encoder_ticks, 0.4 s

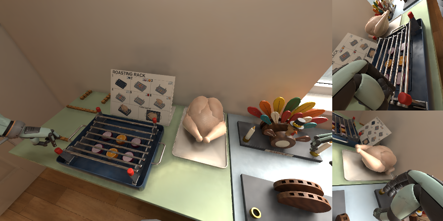R joints 16 75 4 104 126 -83 4, 444 -367 251, -5 19 -98, 77 64 9, 36, tips 12 15 104, 18 64 105, 3 64 105. L joints -16 60 41 90 134 -111 -30, 291 566 169, 0 -1 -100, -68 74 -1, 0, tips 18 -37 67, 14 -40 105, 5 -37 63. Torso joints 256. Base. Head 16 37. Camera 133 24 628, 70 22 -68, 27 -96 -3
2230,2897,2095,3227,3484,1102,2088,36,12,15,104,18,64,105,3,64,105,1870,2730,2511,3071,3568,785,1705,0,18,-37,67,14,-40,105,5,-37,63,256,0,0,2048,2228,2467

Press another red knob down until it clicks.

2231,2899,2094,3228,3484,1102,2091,35,12,15,104,18,64,105,3,63,105,1890,2683,2506,3047,3506,793,1680,0,19,-38,68,14,-40,105,5,-36,63,256,0,0,2048,2227,2467
